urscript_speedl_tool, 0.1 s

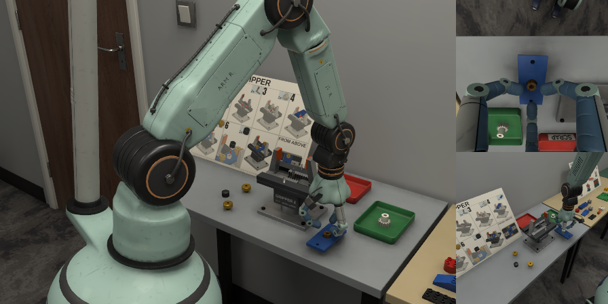R 218 739 1064, 1 100 1, -36 0 93, 31, tips 0 -24 132, 20 11 133, -20 12 132. Base. Camera 1562, -1 44 90, 100 3 0

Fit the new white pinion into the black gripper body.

speedl(in_tool([-0.001, -0.002, -0.040, 0.00, 0.00, 0.00]), a=5)
rq_move(199)
set_thumb([0.000, 0.000, 0.000])
set_index([0.000, 0.000, 0.000])
set_middle([0.000, 0.000, 0.000])
set_base([0.000, 0.000, 0.00])
